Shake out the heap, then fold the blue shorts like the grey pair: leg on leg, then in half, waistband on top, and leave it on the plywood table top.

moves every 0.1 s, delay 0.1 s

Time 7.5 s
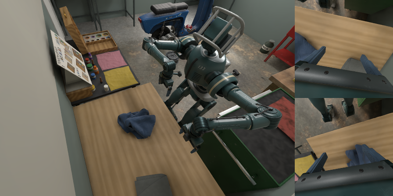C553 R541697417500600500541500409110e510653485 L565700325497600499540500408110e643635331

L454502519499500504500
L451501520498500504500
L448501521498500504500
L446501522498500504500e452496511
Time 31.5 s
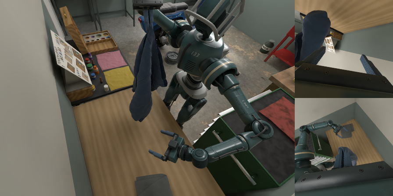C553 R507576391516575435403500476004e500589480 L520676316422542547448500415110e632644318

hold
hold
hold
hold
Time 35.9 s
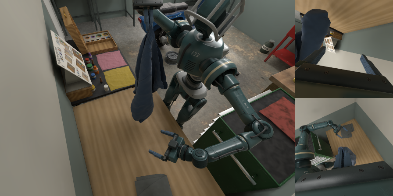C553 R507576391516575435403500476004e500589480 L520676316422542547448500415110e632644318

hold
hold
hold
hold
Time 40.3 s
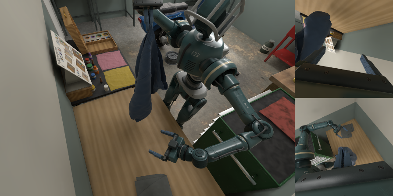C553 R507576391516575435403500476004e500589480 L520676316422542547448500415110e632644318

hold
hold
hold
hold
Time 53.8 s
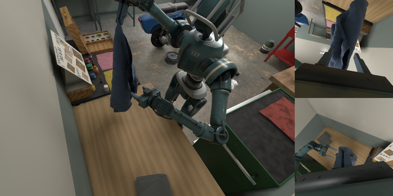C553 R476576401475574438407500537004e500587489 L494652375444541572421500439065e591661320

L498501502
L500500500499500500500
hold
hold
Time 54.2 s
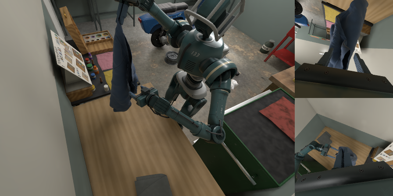C553 R476576401475574438407500537004e500587489 L493653377444542572421500439065e589661320

hold
hold
hold
hold
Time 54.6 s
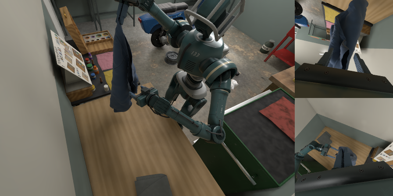C553 R476576401475574438407500537004e500587489 L493653377444543571421500439065e589661320

L500500500
hold
hold
hold
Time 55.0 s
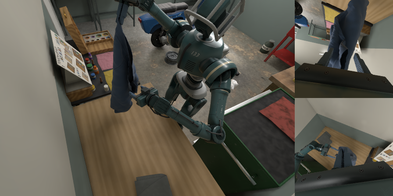C553 R476576401475574438407500537004e500587489 L493653377444542571421500439065e589661320

hold
hold
hold
hold
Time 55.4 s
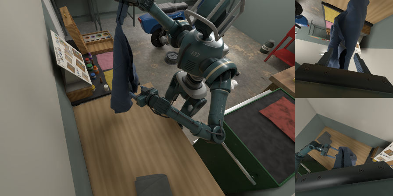C553 R476576401475574438407500537004e500587489 L493653377444542571421500439065e589661320

hold
hold
hold
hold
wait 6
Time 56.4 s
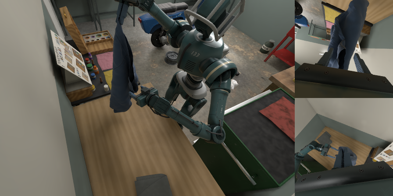C553 R476576401475574438407500537004e500587489 L493653377444542572421500439065e589661320

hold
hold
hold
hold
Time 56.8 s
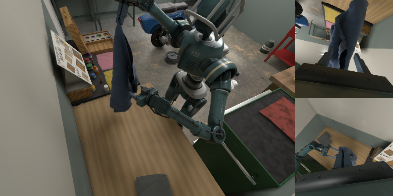C553 R476576401475574438407500537004e500587489 L493653377444542572421500439065e589661320

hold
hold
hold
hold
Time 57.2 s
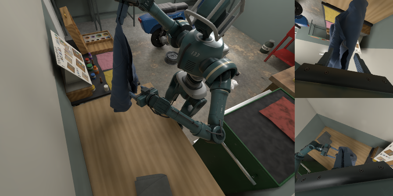C553 R476576401475574438407500537004e500587489 L493653377444542572421500439065e589661320

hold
L497502504
L494504507e493500502
L491506510e491501503
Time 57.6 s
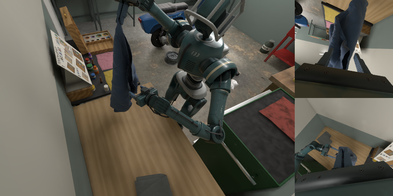C553 R476576401475574438407500537004e500587489 L492653378445542572421500439065e589661320

L490506511e490502504
L491506511e490503504
L493505509e493502503
L496503506
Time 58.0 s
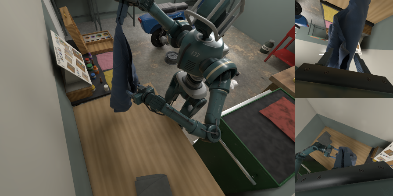C553 R476576401475574438407500537004e500587489 L488656382445543572421500439065e585662322

hold
hold
L501500500500500500475
hold
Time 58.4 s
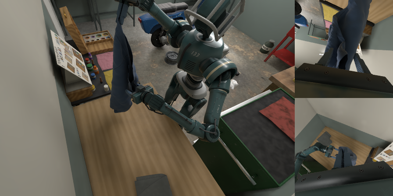C553 R476576401475574438407500537004e500587489 L487656383444542572421500439065e584662322

hold
hold
hold
hold
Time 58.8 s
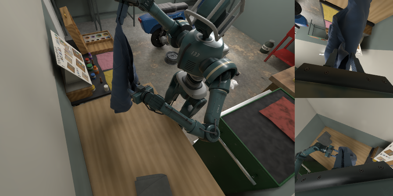C553 R476576401475574438407500537004e500587489 L487656383444542572421500439040e584662322

L500500500500500500480
hold
hold
hold
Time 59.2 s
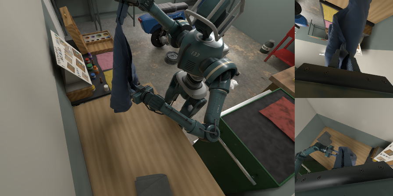C553 R476576401475574438407500537004e500587489 L487656383444542572421500439022e584662322

hold
hold
L500500500500500500490
L500500500500500500490
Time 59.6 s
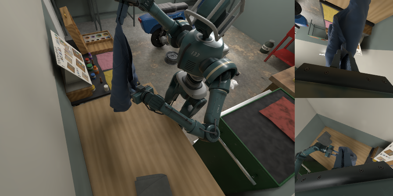C553 R476576401475574438407500537004e500587489 L487656383444542572421500439020e584663322

L500500500500500500491
L500499500500500500495
L500499500500500500495
hold
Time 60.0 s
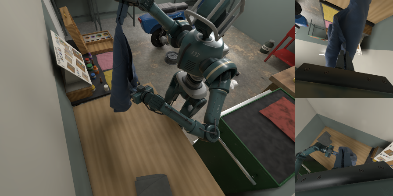C553 R476576401475574438407500537004e500587489 L487656383444542572421500439004e584662322

hold
hold
hold
hold
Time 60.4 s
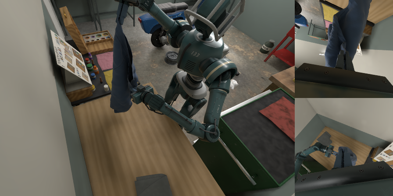C553 R476576401475574438407500537004e500587489 L487656383444542572421500439004e583662322

hold
hold
hold
hold
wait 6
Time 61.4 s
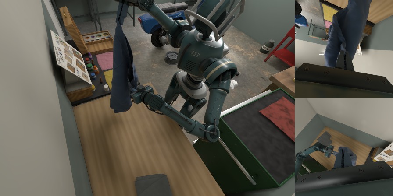C553 R476576401475574438407500537004e500587489 L487656383444542572421500439004e583662322

hold
hold
hold
hold
hold
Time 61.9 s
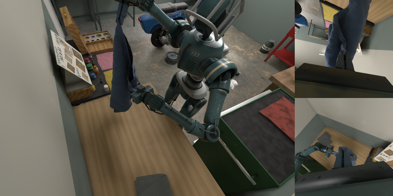C553 R476576401475574438407500537004e500587489 L487656383444542572421500439004e583662322

hold
hold
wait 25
R500499501500499500500 L501499498499500500500
R500499502500498501500 L502498496498500500500
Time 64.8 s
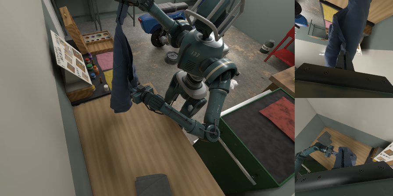C553 R476576401475574438407500537004e500587489 L487656383445543572421500439004e583662322

R499499503501497502500 L503496493497500500500
R498499504502497502500 L504495491495500499500
R498499505502496503500 L505493488493501499500
R498499506502495504500 L505491485492501499500
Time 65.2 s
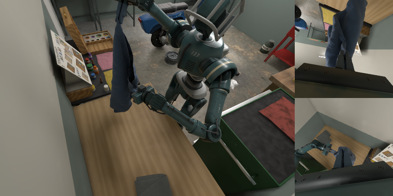C553 R475576402476575438406497533004e500587490 L489654380445547569421497439004e584660321

R497500509503494504500 L506488482491500499500
R496502510504493504500 L507487480490500499500
R496504511504492505500 L508484477489500499500
R495505511504491506500 L509481475488500499500
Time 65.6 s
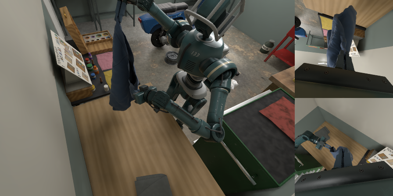C553 R473577405477576440403489523004e500587491 L492650372446557562420490440004e585655319

R495507512505491506500 L510478474487500499500
R495509513505491506500 L510475473486501498500
R495512513505491506500 L509472472486501498500
R495514512505490506500 L509469473486500499500
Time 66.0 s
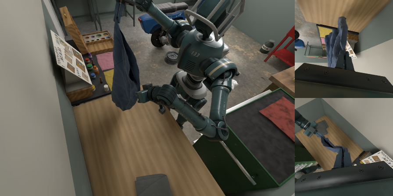C553 R471580411478578442403480509004e498589495 L496640360448569550420480444004e584646317

R496516511505490506500 L508467474486500499500
R498517509505490507500 L508466476485500498500
R498518506505490506500 L507466479485501498500
R499517504505491506500 L506466481486501499500e493470504
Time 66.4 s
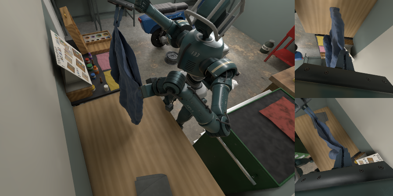C553 R470587415479580444405470493004e495594499 L500626350450579535419471449004e581635318

R500517502505491506500 L505467483487500499500
R501516501505491506500 L504470485487500499500e493470507
R501514499505492505500 L503472488488500499500e497469507
R501512498504493505500 L502474490489500499500e501469507
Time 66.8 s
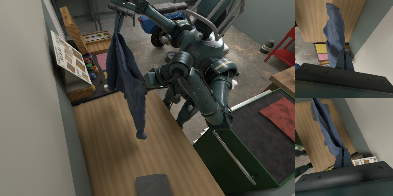C553 R469594415479582447410463478004e493597502 L502613343452586519418464456004e578623320

R502510497503493504500 L502478492491500499500e503474506
R501509498503494503500 L502481493492500499500e503477506
R501507498503495503500 L501484495493500500500e501480506
R501505497503496503500 L501487496494500500500e502485505
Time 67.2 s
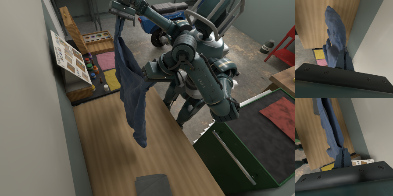C553 R470598414479584449414459468004e492599502 L502604340454588508417460461004e578611323

R501503498502497502500 L501491497495500500500e502489504
R501502499501498501500 L501494498497500500500e501490503
L500497499e502495501
hold
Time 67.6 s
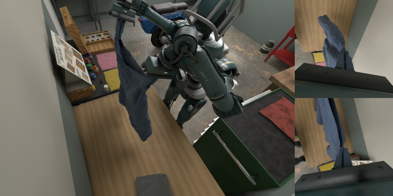C553 R470600413479584450417458464004e492599501 L503600339454589503417458464004e579606325

hold
hold
hold
hold
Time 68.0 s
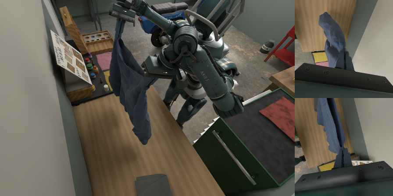C553 R470600413480584450417458464004e492599501 L502600339454589503417458464004e579605325

hold
hold
hold
hold
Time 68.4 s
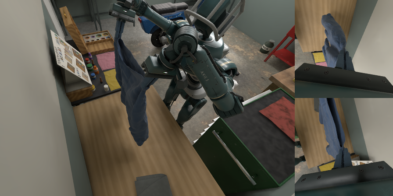C553 R470600413480584450417458464004e492599501 L502600339454589503417458464004e579605325

hold
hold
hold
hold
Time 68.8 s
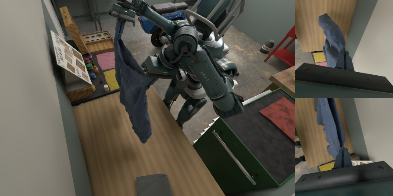C553 R470600413479584450417458464004e492599501 L502600339454589503417458464004e579605325

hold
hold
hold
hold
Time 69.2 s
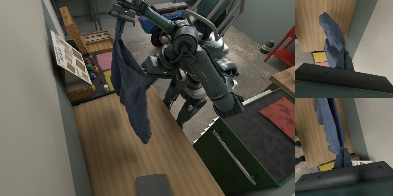C553 R470600413479584450417458464004e492599501 L502600339454589503417458464004e579605325

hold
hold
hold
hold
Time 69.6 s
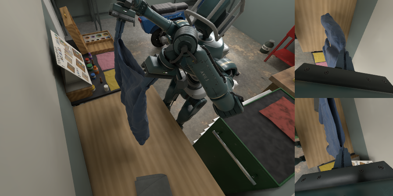C553 R470600413480584450417458464004e492599501 L502600339454589503417458464004e579605325

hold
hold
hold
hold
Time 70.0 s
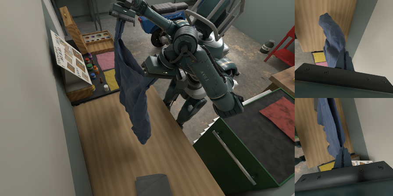C553 R470600413480584450417458464004e492599501 L502600339454589503417458464004e579605325

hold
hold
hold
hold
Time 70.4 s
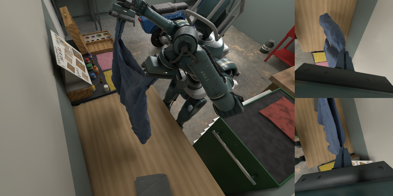C553 R470600413479584450417458464004e492599501 L502600339454589503417458464004e579605325

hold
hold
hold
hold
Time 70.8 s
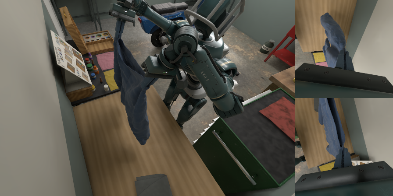C553 R470600413480584450417458464004e492599501 L502600339454589503417458464004e579605325

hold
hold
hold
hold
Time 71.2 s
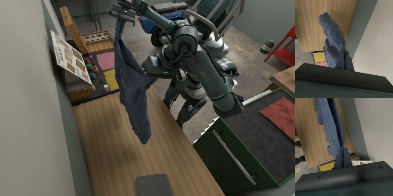C553 R470600413479584450417458464004e492599501 L502600339454589503417458464004e579605325

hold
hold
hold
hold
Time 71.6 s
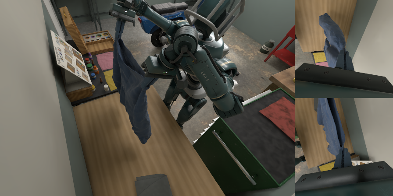C553 R470600413479584450417458464004e492599501 L502600339454589503417458464004e579605325

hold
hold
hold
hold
